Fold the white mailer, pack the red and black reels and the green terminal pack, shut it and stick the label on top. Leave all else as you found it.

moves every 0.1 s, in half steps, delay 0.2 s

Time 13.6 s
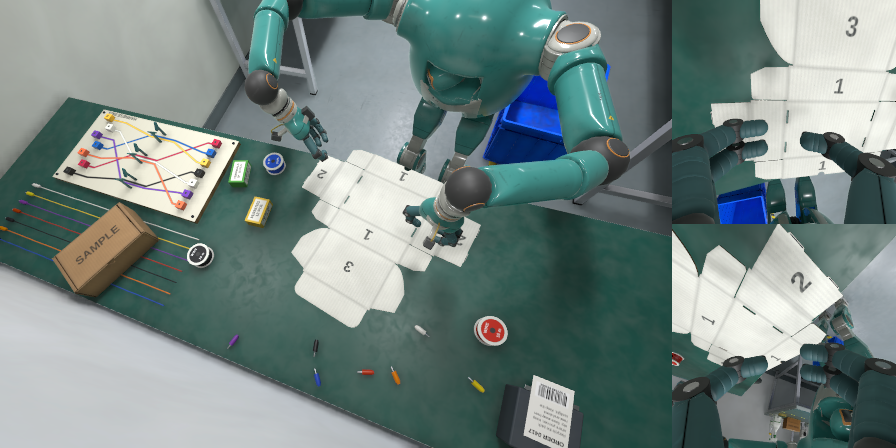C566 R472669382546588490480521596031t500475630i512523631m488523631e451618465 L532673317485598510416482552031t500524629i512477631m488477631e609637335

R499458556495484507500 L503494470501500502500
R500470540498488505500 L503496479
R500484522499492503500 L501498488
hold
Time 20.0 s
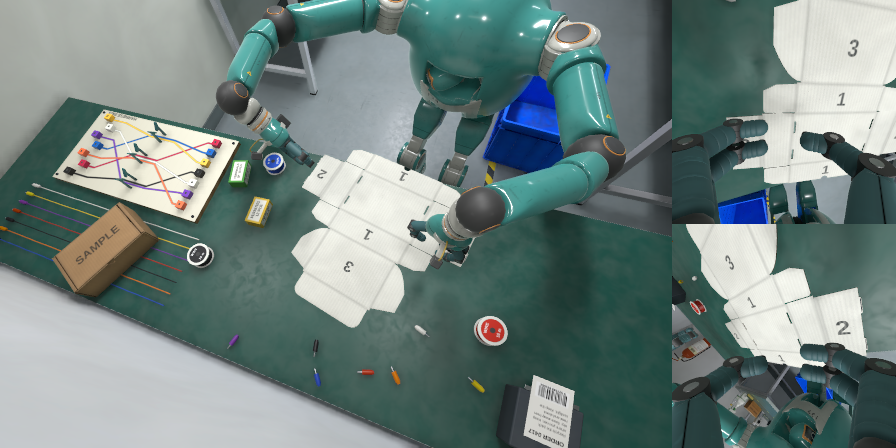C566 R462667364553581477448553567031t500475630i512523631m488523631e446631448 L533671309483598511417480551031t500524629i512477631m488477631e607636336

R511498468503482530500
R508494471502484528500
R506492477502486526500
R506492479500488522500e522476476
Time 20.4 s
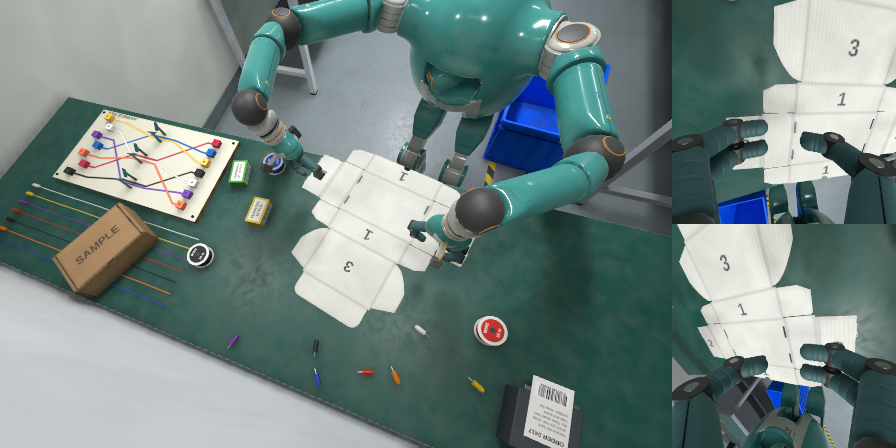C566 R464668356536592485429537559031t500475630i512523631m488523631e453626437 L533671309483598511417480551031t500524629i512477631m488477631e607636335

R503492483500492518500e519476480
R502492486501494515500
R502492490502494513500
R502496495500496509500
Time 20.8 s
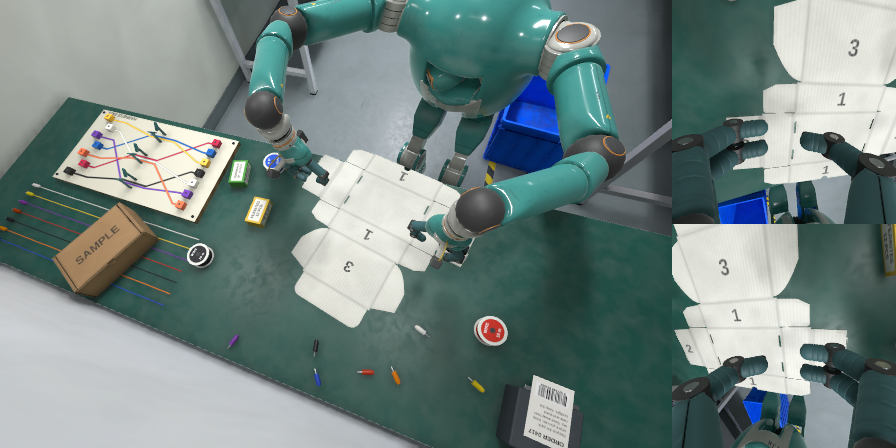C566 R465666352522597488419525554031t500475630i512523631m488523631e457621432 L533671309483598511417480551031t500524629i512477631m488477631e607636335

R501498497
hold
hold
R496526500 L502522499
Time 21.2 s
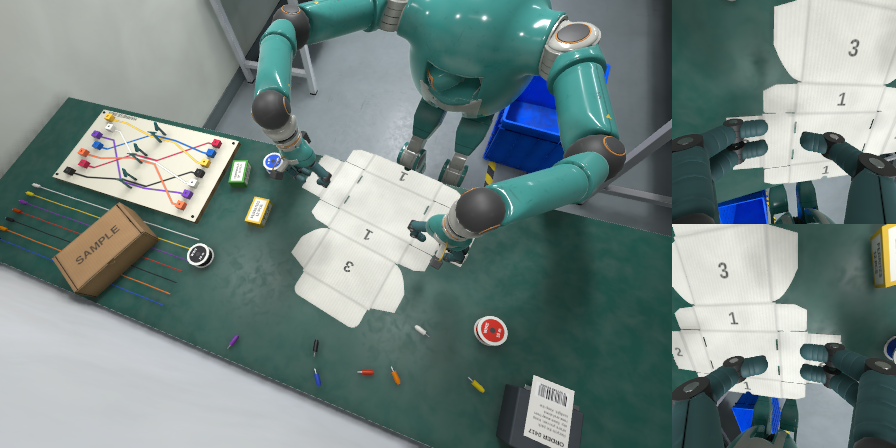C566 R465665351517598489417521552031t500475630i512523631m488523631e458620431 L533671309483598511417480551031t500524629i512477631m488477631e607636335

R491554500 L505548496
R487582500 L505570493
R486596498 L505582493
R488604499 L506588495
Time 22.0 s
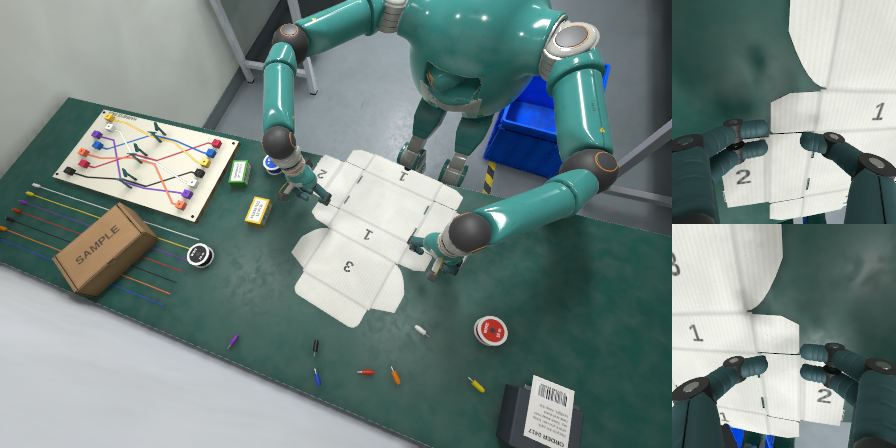C566 R461694351518598489417521551031t500475630i512523631m488523631e454634431 L535696307483598511417480552031t500524629i512477631m488477631e611649335

R500520500 L500518500
R500510500 L501510502
hold
R500500500
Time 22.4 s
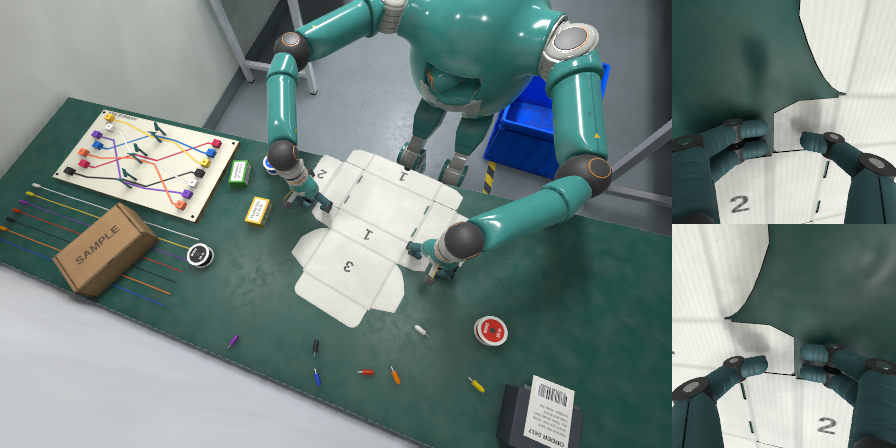C566 R461702351518598489417521551031t500475630i512523631m488523631e454637431 L535703307483598511417480552031t500524629i512477631m488477631e611652335

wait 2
R500502500
R500504500
Lm500501500
hold
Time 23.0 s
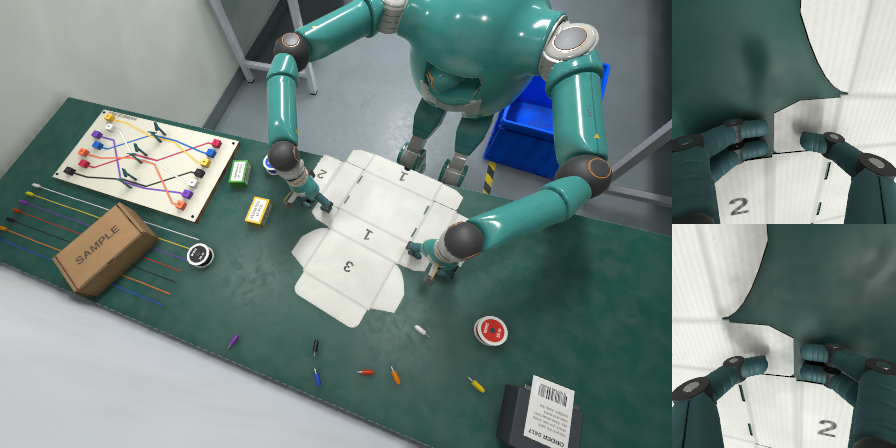C566 R461702351518598489417521551031t500475630i512523631m488523631e454637431 L535703307483598511417480552030t500524629i512477631m488477631e611652335

hold
R500502500 Li500501500
R500504500
Lm500499500
hold
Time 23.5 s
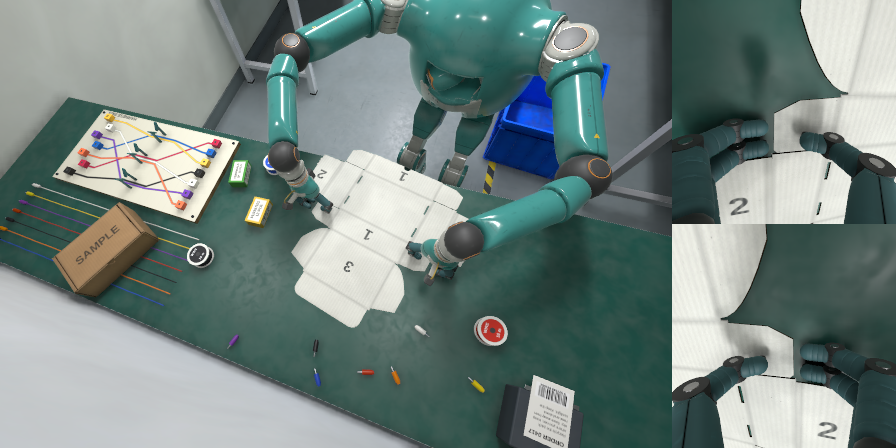C566 R461703351518598489417521551031t500475630i512523630m488523630e454637431 L535703307483598511417480552029t500524629i512478631m488477631e611652335

hold
Ri500500501 L499502498i500499500
L499504498
hold
L500504500
hold
Li500499501
R504502498
R512498492 L489502505
R518494487 L481498511i500498501m500499501
R513488489 L485492510
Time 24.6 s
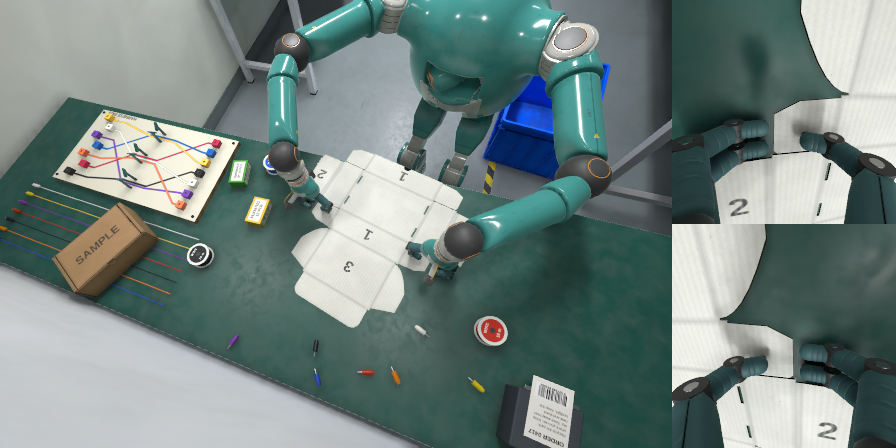C566 R461703351518598489417521551030t500476630i512523630m488523630e455637430 L535703307483598511417480552030t500524629i512478630m488477630e610652335

R506480495 L492482506
R509468496 L490470507i500501500m500502500
R513460494i500497499m500498500 L486460509i500503499m500503499
R522454487m500497499 L478454513i500504499m500504499
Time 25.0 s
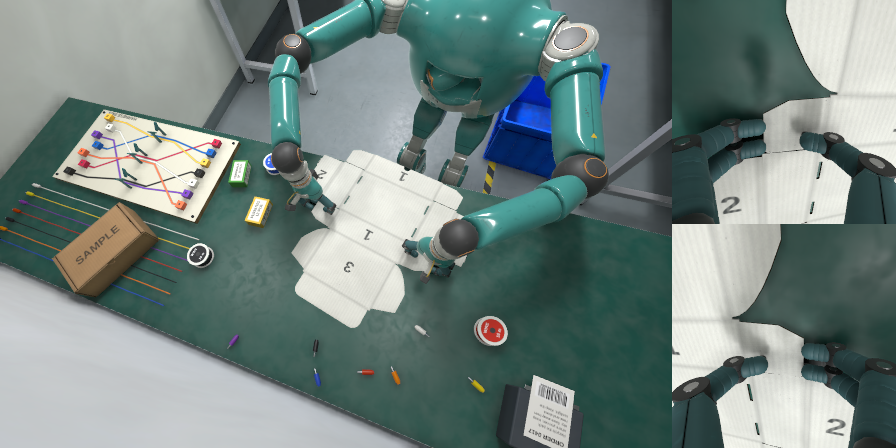C566 R463700349518598489417520552032t500476630i512525632m488525631e455636429 L532701309484598511417480552033t500524629i512474632m488474632e609650335

R532450480498500496500i500496498m500496499 L467452518502500504500m500505498
R542454473493500490500i500495498 L455456526506500513500i500506498m500506498
R549466469489498481500i500495498m500496499 L447466533512500521500i500507498m500507498
R551480468484498472500i500495499m500497500 L442480535518502527500
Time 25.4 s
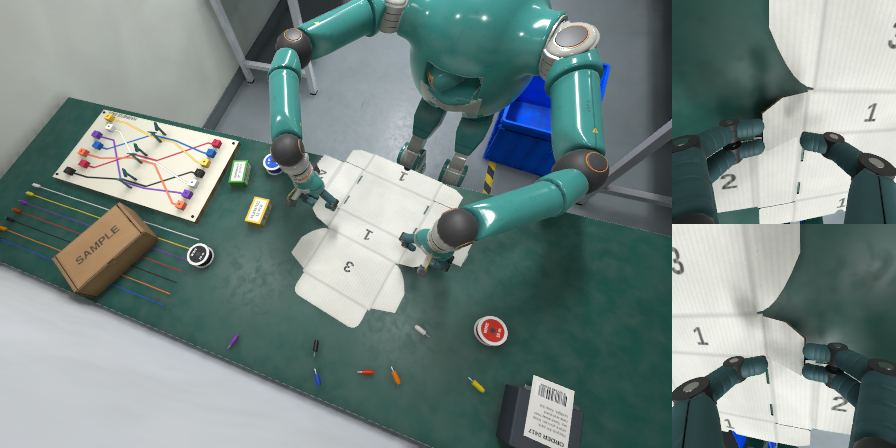C566 R468689346519597488417522552032t500475630i512525631m488524630e458632427 L528690311482598511417479551034t500524629i512473631m488474631e606646335

R549492469482500467500i500497500 L443496534521502530500m500504501
R548504470482500467500 L449510532520500532500i500500502
R548516470480500468500i500500502m500502502 L452520530521500534500m500498502
R542528473479500466500i500501502 L458530527521500534500i500497502m500496502
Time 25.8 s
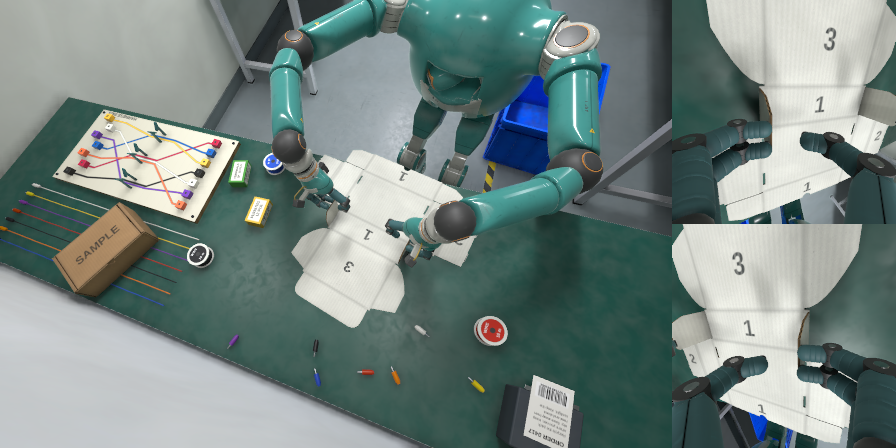C566 R479685340538590477424544547027t500476630i512520629m488520629e457636427 L517685318464590523423457548025t500524629i512481628m488482628e605650336

R534536479481500465500i500502502m500503502 L464534522521500534500i500497501m500496502
R522538487482500469500i500503501 L476536514519500531500i500497501m500497501
R516532492482502473500m500502500 L486534509516500528500i500497500m500498500
R507520496489502481500 L494522505511500519500i500498500
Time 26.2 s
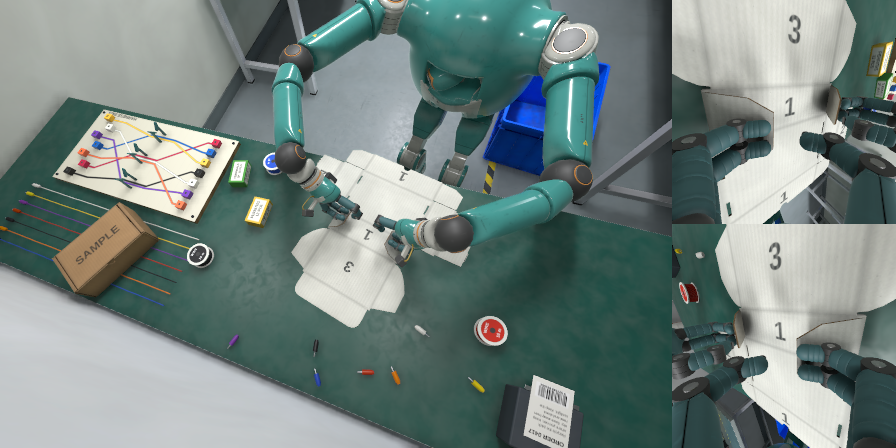C566 R488690334558574466437567539028t500476630i512520631m488522631e455648429 L508691324443574536437433539028t500524629i512478631m488479631e607662337

R500506500496500491500 L500506500m500499500
R488476508503500505500i500501500 L511480495497500495500i500498501
R476450519511500517500e492442506 L526452490489500483500m500498500
R465430542518500531500 L552428488481500469500m500499500
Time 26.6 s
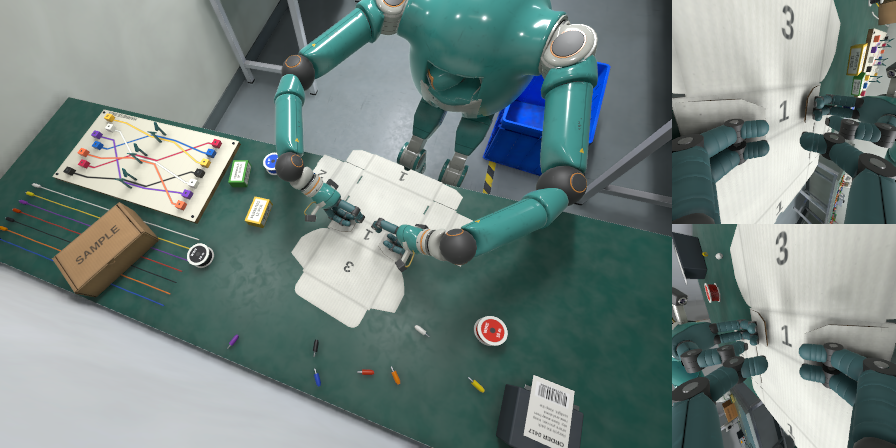C566 R489693334565565461445576534030t500476630i512522631m488523631e454651431 L507694324436566540444425535029t500524629i512477630m488478630e609665337

R461430566525500541500 L578430495476500460500i500501500
R474460593524500540500 L594458519476500460500i500501500
R492492611520500532500 L602492544480500468500
R507518619517498525500 L601518560485500474500
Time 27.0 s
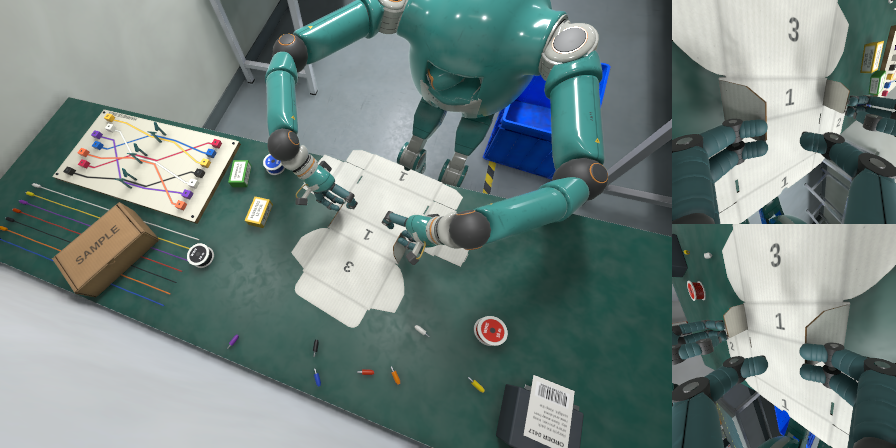C566 R481680345547583471429555544031t500475630i512523631m488523631e450634438 L520681323453584529429445544031t500524629i512476631m488477631e616650334

R517528616514498520500 L596530569489500478500
R521534616513500518500e481480570 L595536572490500480500
R520536615513500518500e484482568 L593536572490502480500
R520544610511498517500e489490559 L590544570491502482500
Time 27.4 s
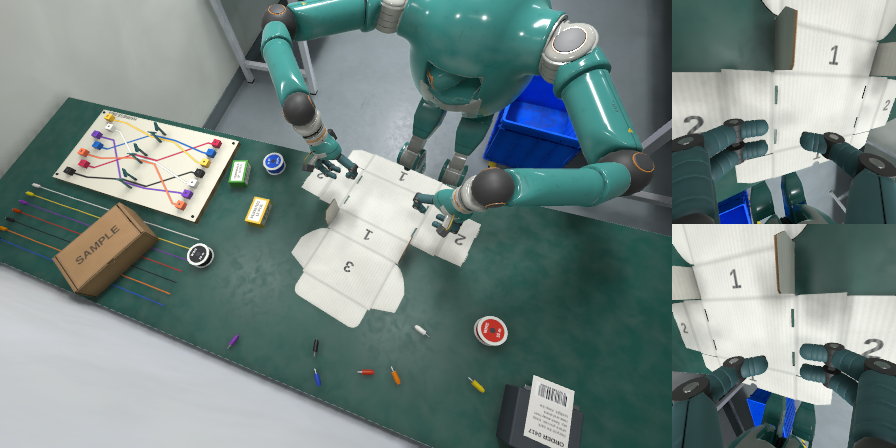C566 R483684370530593481421536549031t500475630i512523631m488523631e445628455 L542685336470594518420465549030t500524629i512477631m488477631e634648335

R520554599511498514500e492498546 L580554563492500484500
R513558563509500509500 L551560540495500489500
R505556524 L519558515e513512505
R503544501 L501540502
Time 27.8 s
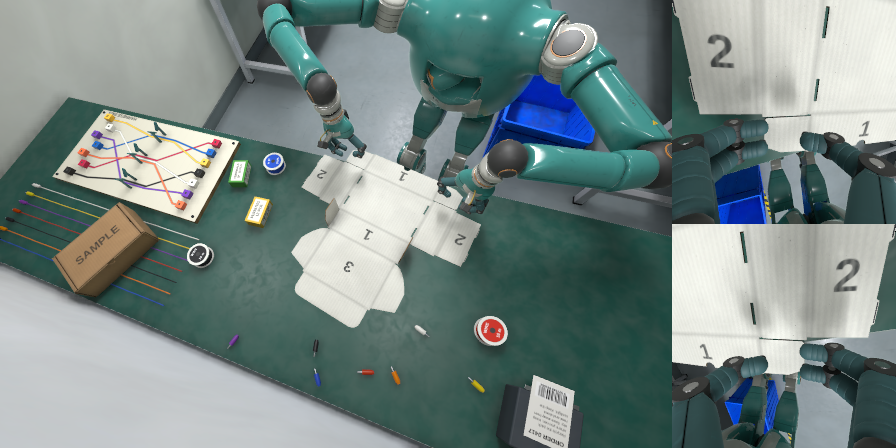C566 R487695392519598488417522551031t500475630i512523631m488523631e443628465 L560696349482598510417479551030t500524629i512477631m488477631e646648338

R505528496 L496520500
R512512492 L489508505
R515502490 L483500511
R512488492 L486492509
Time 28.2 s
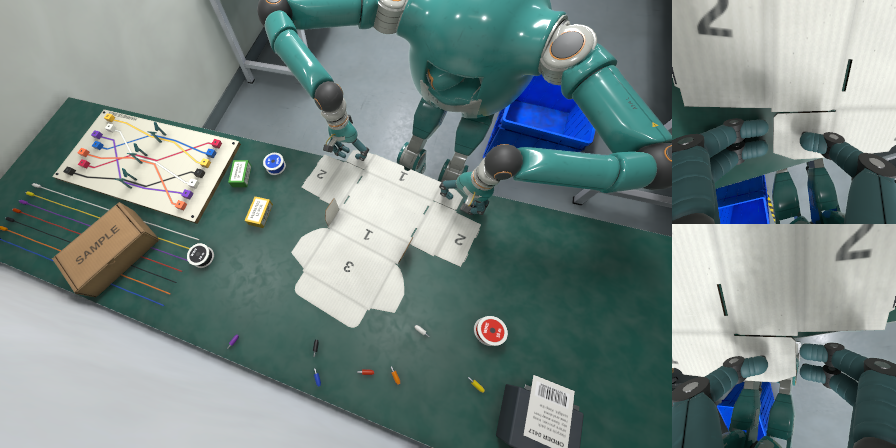C566 R488703393518598489417521552031t500475630i512523631m488523631e442631462 L561703350482598510417480552030t500524629i512477631m488477630e645650338

R506474495 L491482504m500501500
R508466494i500497499 L491470504
R512460492m500496499 L486462507i500504498
R522454487 L478456513m500504498
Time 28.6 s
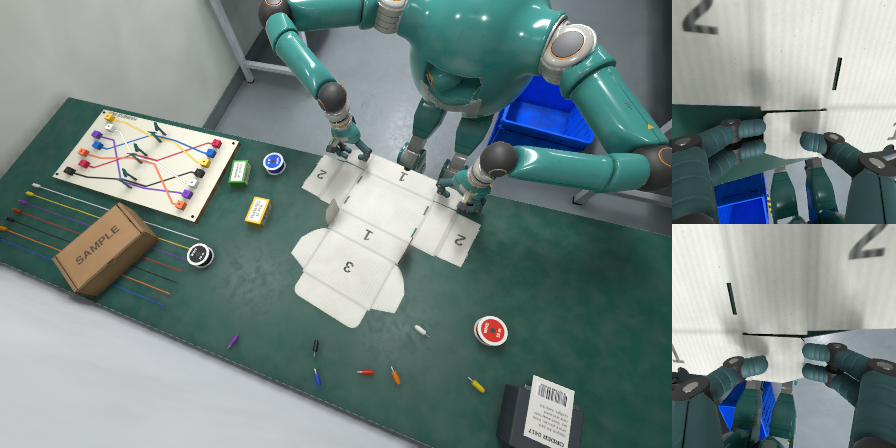C566 R490700392518598489417521552033t500475630i512526632m488526631e443629461 L559700351483598510417480552033t500524629i512474632m488474631e643649337

R531452481i500495498m500495498 L468452520504500503500i500505498m500505498
R541456474493498490500i500494498e508482480 L457454526508500512500i500507498m500506498
R549464469488498479500m500495498 L449464532512502521500m500507499
R551476468483500470500i500495500m500496500 L445480533518502527500i500506499m500506500
